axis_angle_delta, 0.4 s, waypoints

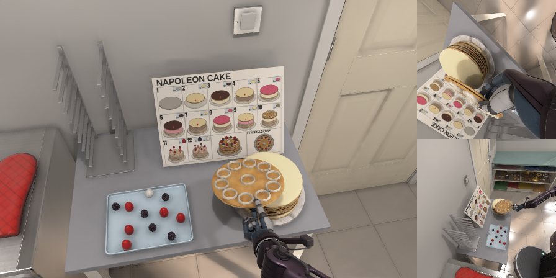R 492 -268 975, 97 20 10, 10 2 -99, 6, tips 12 28 105, 20 47 105, 5 48 105, -8 36 47, -18 36 43. Base. Camera 72 -168 1721, 65 3 -76, 4 -100 -1

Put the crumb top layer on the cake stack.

position: 0.0 -0.1 0.0; rotation: 0.17 -0.99 -0.03 0.3; gripper: 0.0; thumb: 0.1 1.2 -0.3; index: -0.1 -0.4 -0.2; middle: -0.1 -0.5 -0.2; ring: 0.0 -0.1 0.0; little: 0.0 0.0 0.0
base: 2.5 -7.0 0.3
